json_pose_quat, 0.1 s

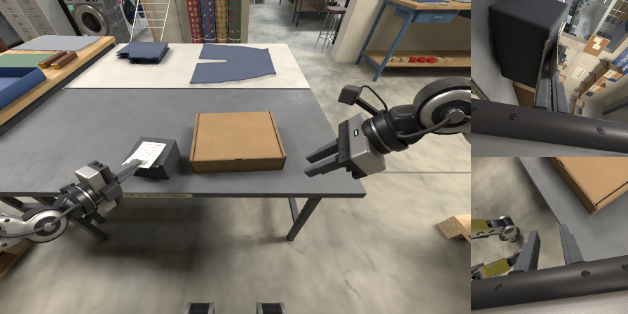R 373 -165 174, 20 54 -82, 94 -35 0, 30. L 441 269 91, 86 -46 -20, 21 -3 98, 0. Base. Head 0 48. Camera 119 0 480, 67 0 -74, 0 -100 0
{"right": {"position": [0.373, -0.165, 0.174], "rotation": [0.173, -0.784, -0.542, -0.247], "gripper": 0.030}, "left": {"position": [0.441, 0.269, 0.091], "rotation": [0.554, 0.649, 0.422, 0.305], "gripper": 0.000}, "base": [0.000, 0.000, 0.000], "head": [-0.001, 0.838]}

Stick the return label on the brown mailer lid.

{"left": {"position": [0.443, 0.270, 0.097], "rotation": [0.538, 0.660, 0.438, 0.288]}}
